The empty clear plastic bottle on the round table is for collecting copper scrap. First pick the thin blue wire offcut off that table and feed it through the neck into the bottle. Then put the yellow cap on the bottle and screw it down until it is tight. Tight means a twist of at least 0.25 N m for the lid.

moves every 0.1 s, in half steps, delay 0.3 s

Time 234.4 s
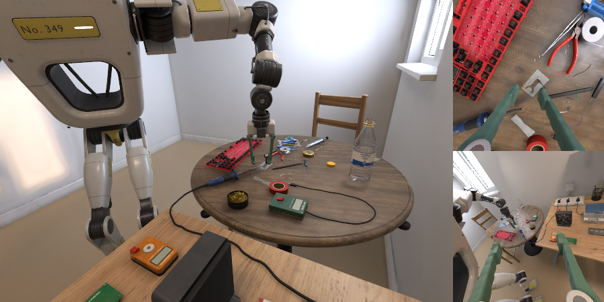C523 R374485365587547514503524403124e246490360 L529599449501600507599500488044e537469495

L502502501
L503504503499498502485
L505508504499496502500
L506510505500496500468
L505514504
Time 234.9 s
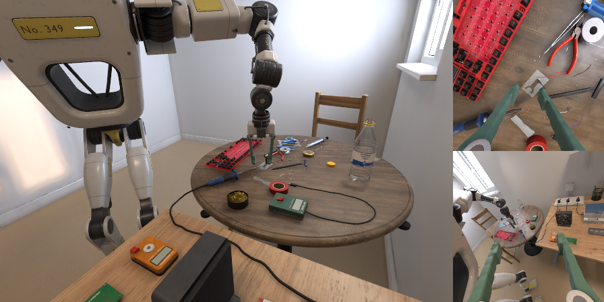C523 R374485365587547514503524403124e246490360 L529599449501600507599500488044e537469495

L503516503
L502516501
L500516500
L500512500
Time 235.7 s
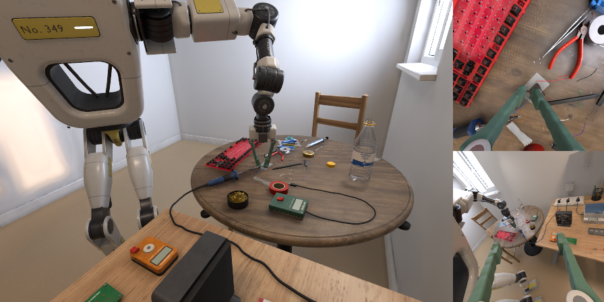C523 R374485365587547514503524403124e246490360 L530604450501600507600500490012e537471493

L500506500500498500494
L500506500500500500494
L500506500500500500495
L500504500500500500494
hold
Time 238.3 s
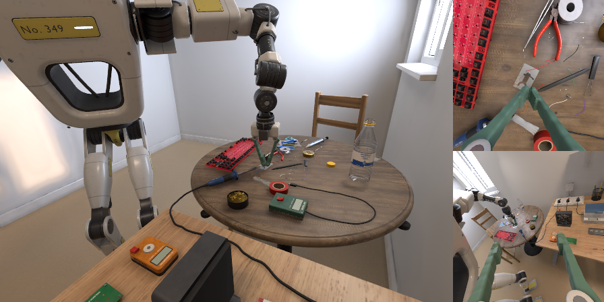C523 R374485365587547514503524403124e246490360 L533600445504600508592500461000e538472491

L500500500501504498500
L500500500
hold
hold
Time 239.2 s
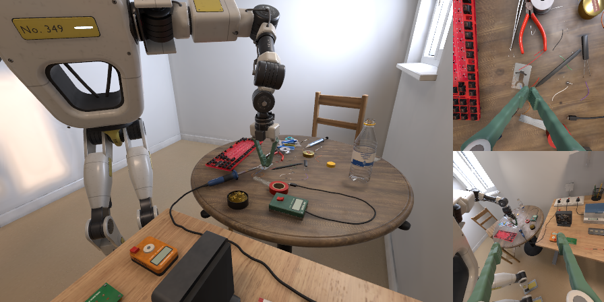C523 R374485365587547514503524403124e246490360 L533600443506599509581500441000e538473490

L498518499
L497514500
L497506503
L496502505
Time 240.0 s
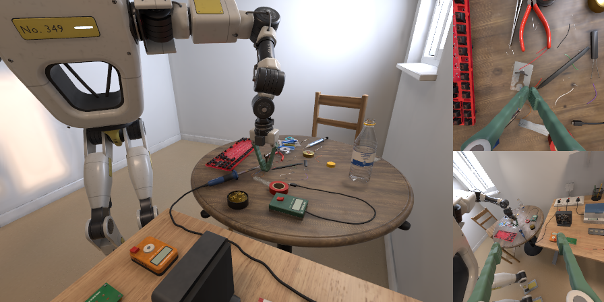C523 R374485365587547514503524403124e246490360 L533605443506600508581500442000e538475488

L499498502
L501492498500500500510
L503488497500498500507
L501486498500496500512
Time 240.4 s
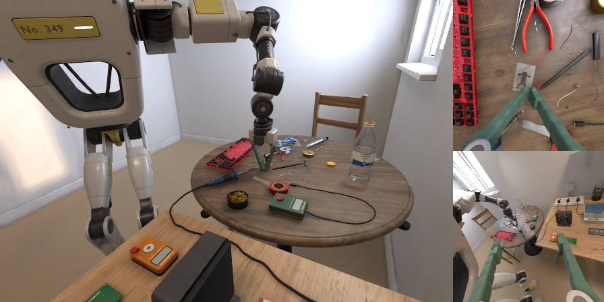C523 R374485365587547514503524403124e246490360 L532605444506600508581500442000e538475489

L499486504500486500500
L496488507500476500515
L495492509497470500500
L494496510497466500516
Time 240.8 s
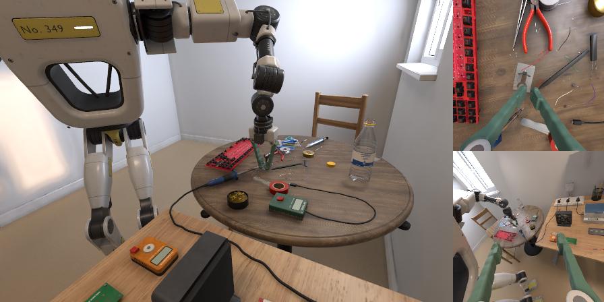C523 R374485365587547514503524403124e246490360 L532602444506600508582500443007e538474490

L492496512499464502500
L491496513499464502511
L491494513499464502500
L492494512499464502506
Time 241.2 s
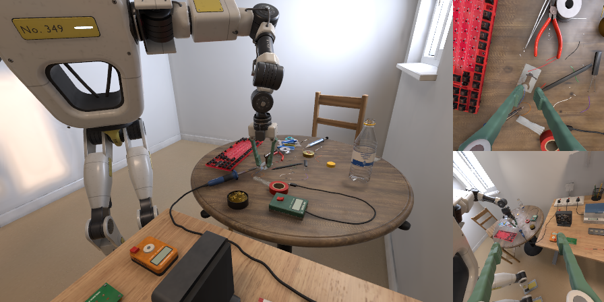C523 R374485365587547514503524403124e246490360 L531601446504600508593499462029e538472492

L494496510497468500500
L494498510497472500500
L496498507500482500500
L499498502500492500500
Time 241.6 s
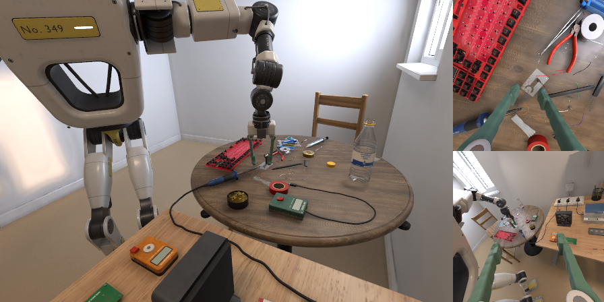C523 R374485365587547514503524403124e246490360 L529599449501600508599500489045e537469494

hold
hold
hold
L495496496
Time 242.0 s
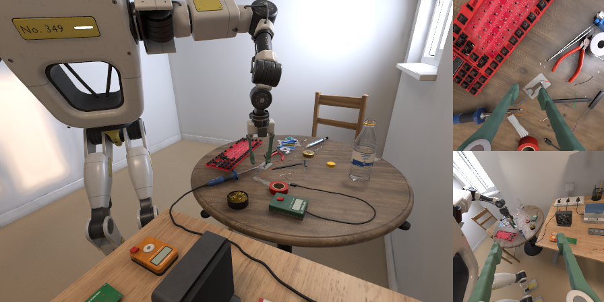C523 R374485365587547514503524403124e246490360 L528599450500600507600500504045e537468496

L494490492500498500508
L492482488499492502500
L492476485497482500511
L495476482494468500500
L497480482493456502500
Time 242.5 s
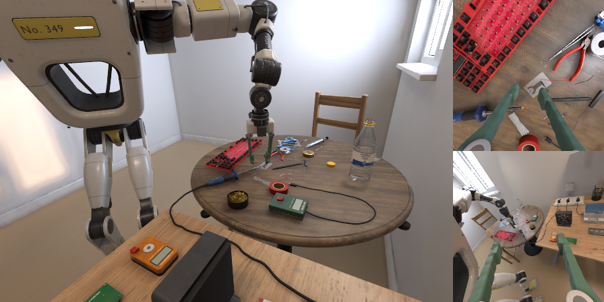C523 R374485365587547514503524403124e246490360 L528598449500600506600500505045e537468496

L493488481493450505500
L490496475493448505503
L490500475493448505500
L490502475495450506500
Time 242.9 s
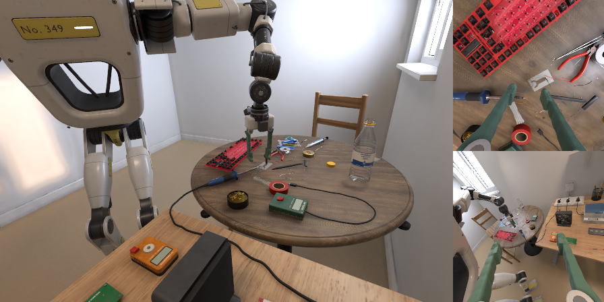C523 R374485365587547514503524403124e246490360 L526593446498600503596501527056e536465498

L490502475493450508500e500506506
L490504475493450505500
L492508479495460503500
L493516486495470503500
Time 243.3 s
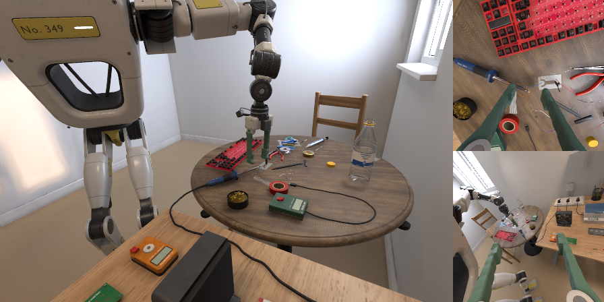C523 R374485365587547514503524403124e246490360 L524592440494600497578506562059e536465498

L498528493496484502500
L500534497
L501532498500500500500
L500526500
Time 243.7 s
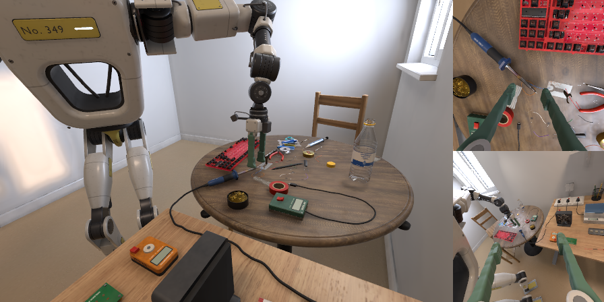C523 R374485365587547514503523403124e246491360 L522594436493599490555512583059e536467498

L499518502
L500510500
L500506500
L501504498
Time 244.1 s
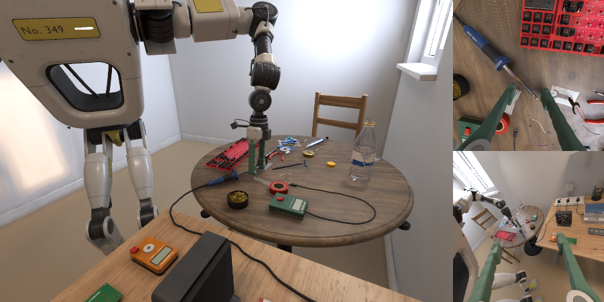C523 R374485365587547514503524403124e246491360 L522601436493599490553512584059e537470494

L504502498
hold
L503502497
hold
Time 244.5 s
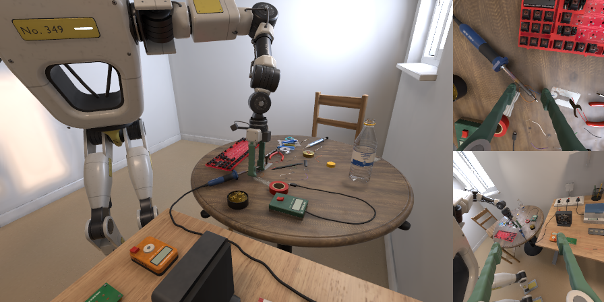C523 R374485365587547514503524403124e246491360 L522602436493599490553512584058e537471494

hold
L501502498
hold
hold
hold
L500502500
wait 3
L500500500
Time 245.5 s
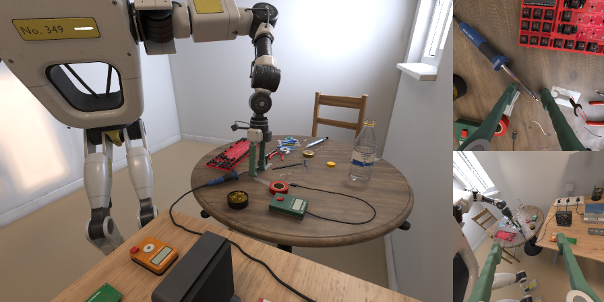C523 R374485365587547514503524403124e246491360 L523603435493599490553512584059e537471494

L500498500
L500490500
L500478500
L500466500500502500500
L500460503501510498500
L503470508503528497500
L508484515502548494492
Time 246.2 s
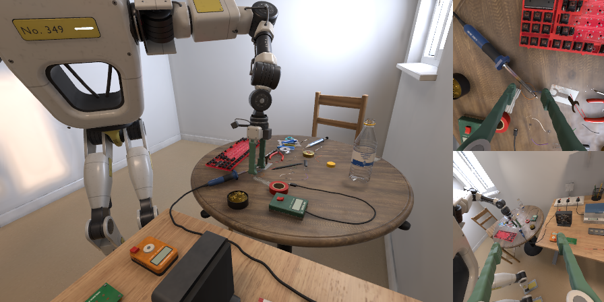C523 R374485365587547514503524403124e246491360 L523599435493599490554512584059e537469495

L511492518504560493500
L510496519505566491485
L510498519504568493500
L508500521505568494495
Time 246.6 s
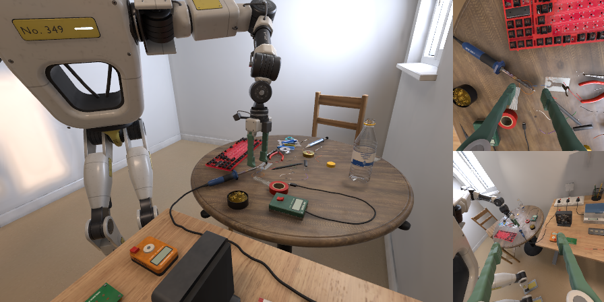C523 R374485365587547514503524403124e246491360 L524593438495600493574509567058e536466498

L510506522507566492500
L511510523507566495500
L513512522508568497500
L513514522508568497495
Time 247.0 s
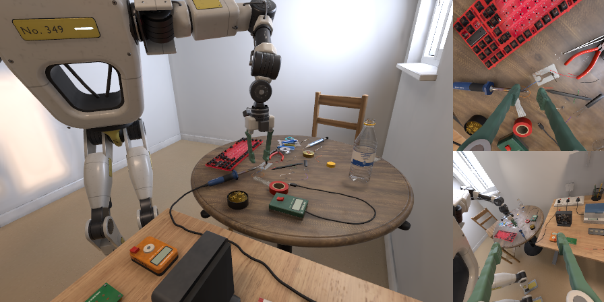C523 R374485365587547514503524403124e246491360 L526593442498600498598503521039e536465498

L510516519508564497500
L507516514505556497500
L503512508504536498500
L500508503503516500500
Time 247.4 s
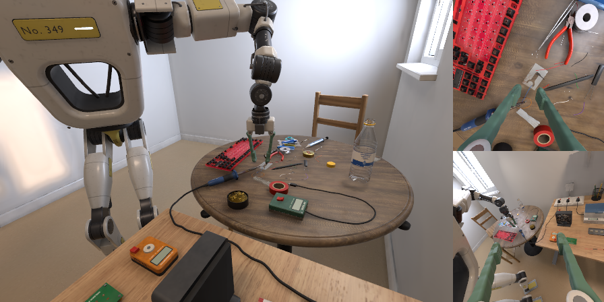C523 R374485365587547514503524403124e246491360 L529596447501600504596500471034e537467496

hold
L500500500500502500500
hold
hold
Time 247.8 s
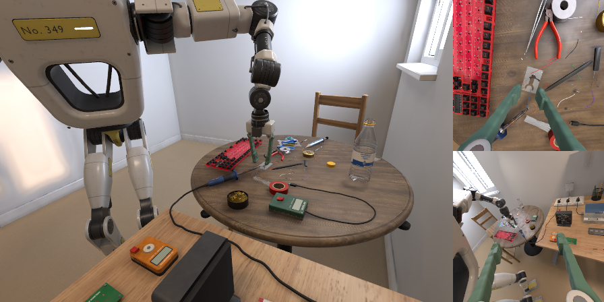C523 R374485365587547514503524403124e246491360 L529599448503600506586500449034e537468495

hold
L503504500
L506506500500500500491
L507508501
L509512502498500499480
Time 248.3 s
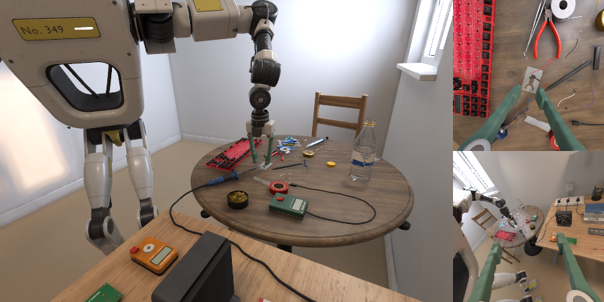C523 R374485365587547514503524403124e246491360 L529598448503600506586500449034e537468495

L507516504
L506516502500500500489
L503516500
L500514500
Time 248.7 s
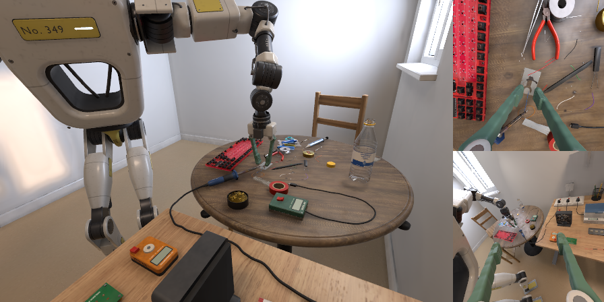C523 R374485365587547514503524403124e246491360 L531601449504600506586500449016e537469494

L500510500
L500506500
hold
hold
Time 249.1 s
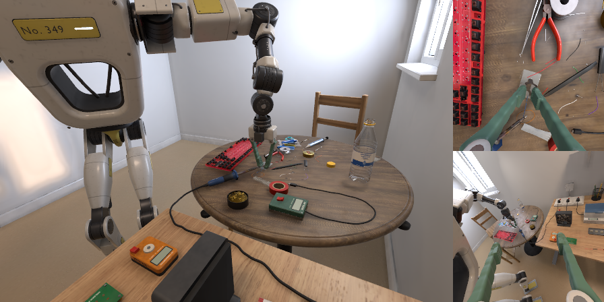C523 R374485365587547514503524403124e246491360 L531604449504600506586500449012e537471493

hold
L500504500500500500494
L500504500500500500494
L500504500500500500494
L501502498500500500495
hold
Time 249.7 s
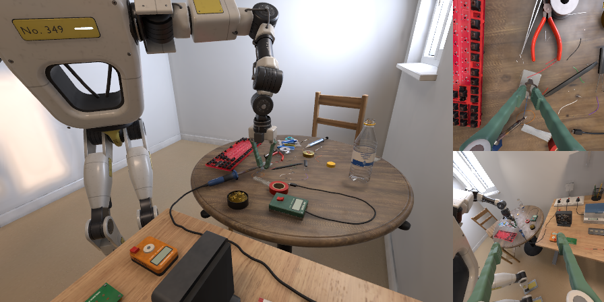C523 R374485365587547514503524403124e246491360 L531604449504600506586500449012e537471493

hold
hold
L500498500
L501496498
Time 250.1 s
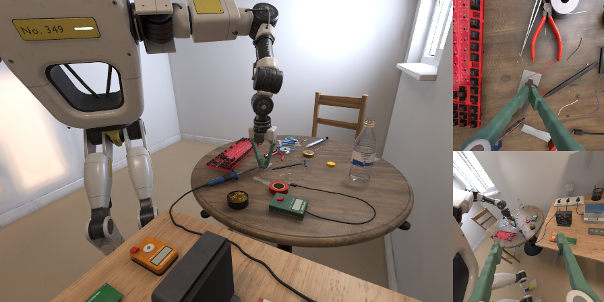C523 R374485365587547514503524403124e246491360 L531605449503600506586500449000e537471493

L510494495
L515492492
L516484490
L516474490
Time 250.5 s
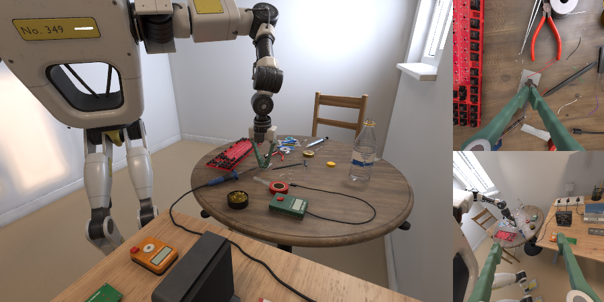C523 R374485365587547514503524403124e246491360 L532604449504600506586500449000e537471493

L512460492
L508452494
L505456497
L504468498
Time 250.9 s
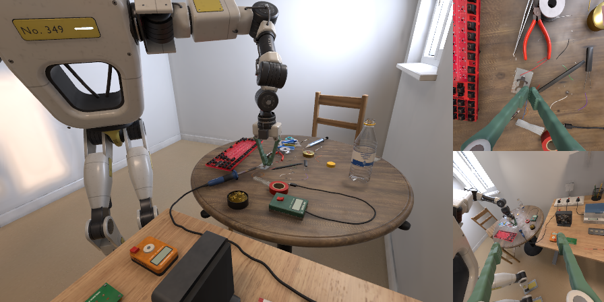C523 R374485365587547514503524403124e246491360 L535599447504600506586500449000e537470494

L503484500
hold
hold
L501492498
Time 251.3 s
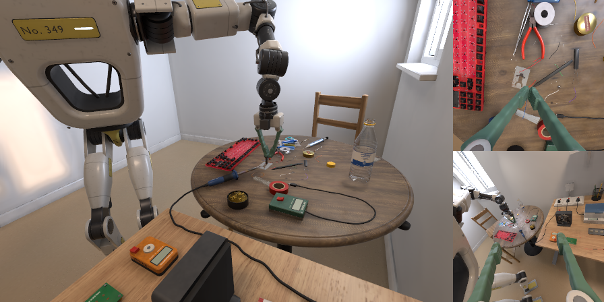C523 R374485365587547514503524403124e246491360 L537591446504600506586500449000e537465497

L504482498
L511470496500504497500
L518462495498508493500
L528452490498512487500
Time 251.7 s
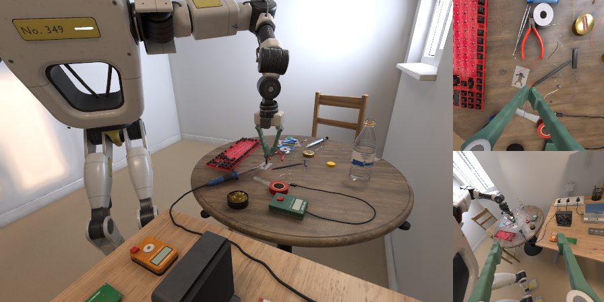C523 R374485365587547514503524403124e246491360 L537590446504600506586500449000e536465497

L536448486497516482500
L544448483497522473500
L550452480496528468500
L554452481496530465500
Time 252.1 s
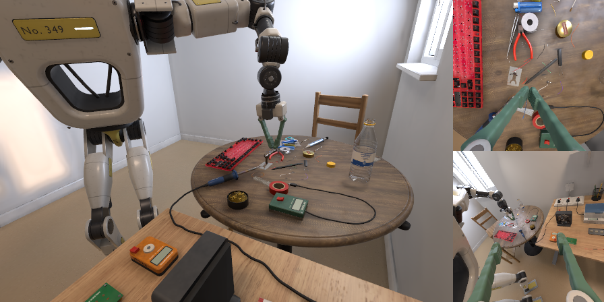C523 R374485365587547514503524403124e246491360 L542580444511599504582493443000e535461500

L555454479498530463500e493488517
L555454479500530463500e494494516
L555454479502530462500
L555454479503528460500
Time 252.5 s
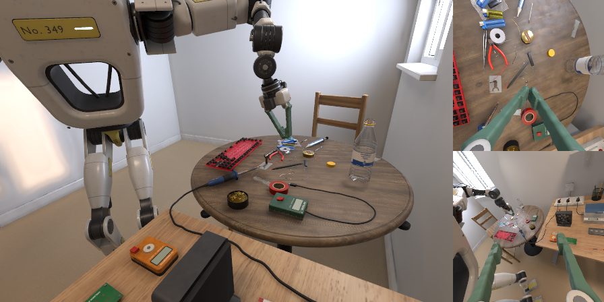C523 R374485365587547514503524403124e246491360 L553569440535594496564474428000e534457503

L553454480504528459500
L554452478507526458500
L553454480509524460500
L548458481507522461500
